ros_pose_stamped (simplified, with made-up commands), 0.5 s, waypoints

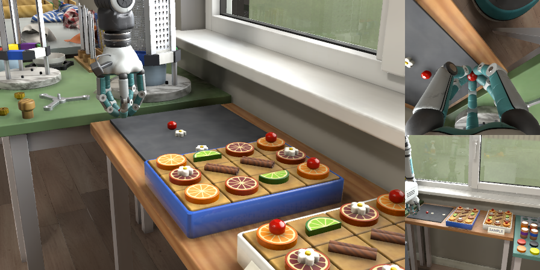R 497 147 48, 0 0 -100, 12 99 0, 16, tips 0 -17 146, 15 -5 146, 9 13 146, -9 13 146, -15 -5 147. Base. Camera 211 -940 400, 38 85 -35, 91 -41 -1
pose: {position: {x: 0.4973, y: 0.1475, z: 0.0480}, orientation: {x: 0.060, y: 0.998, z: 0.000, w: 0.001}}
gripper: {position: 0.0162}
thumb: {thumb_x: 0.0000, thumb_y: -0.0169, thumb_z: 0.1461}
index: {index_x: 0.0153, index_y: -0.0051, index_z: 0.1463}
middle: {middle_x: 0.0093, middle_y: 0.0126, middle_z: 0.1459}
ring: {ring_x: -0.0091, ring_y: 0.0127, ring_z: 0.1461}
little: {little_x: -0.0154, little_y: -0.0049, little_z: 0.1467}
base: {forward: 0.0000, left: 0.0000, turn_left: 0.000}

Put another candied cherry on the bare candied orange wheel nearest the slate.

pose: {position: {x: 0.4933, y: -0.0454, z: 0.0789}, orientation: {x: 0.060, y: 0.998, z: -0.001, w: 0.000}}
gripper: {position: 0.0010}
thumb: {thumb_x: 0.0000, thumb_y: -0.0144, thumb_z: 0.1450}
index: {index_x: 0.0093, index_y: -0.0031, index_z: 0.1433}
middle: {middle_x: 0.0063, middle_y: 0.0088, middle_z: 0.1434}
ring: {ring_x: -0.0056, ring_y: 0.0077, ring_z: 0.1434}
little: {little_x: -0.0098, little_y: -0.0029, little_z: 0.1438}
base: {forward: 0.0000, left: 0.0002, turn_left: 0.000}
